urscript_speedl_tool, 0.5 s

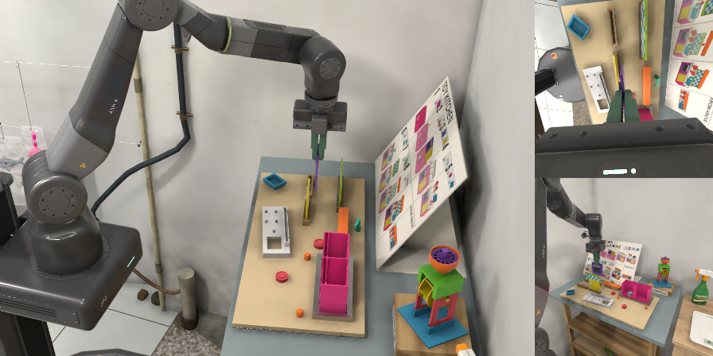R 114 892 1337, 0 100 1, 99 0 -11, 3. Base. Camera 1090, 0 58 81, 100 0 0

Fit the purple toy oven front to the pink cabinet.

speedl(in_tool([-0.228, 0.037, 0.010, 0.00, 0.00, 0.00]), a=5)
rq_move(255)
set_base([0.000, 0.000, 0.000])
